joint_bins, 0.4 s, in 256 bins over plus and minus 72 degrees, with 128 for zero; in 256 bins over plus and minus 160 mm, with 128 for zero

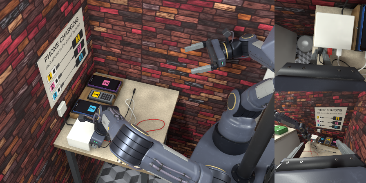R joints 59 -44 10 140 72 79 66, 307 -196 1182, 80 54 -25, 58 -82 7, 110. L joints 7 42 23 99 -64 47 65, 545 158 894, 30 7 -95, 20 -98 -1, 16. Torso joints 505. Camera 46 719 1997, 33 -60 -73, -88 -48 0

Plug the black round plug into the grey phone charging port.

128 128 128 128 128 128 128 255 126 126 129 129 130 130 128 71 128
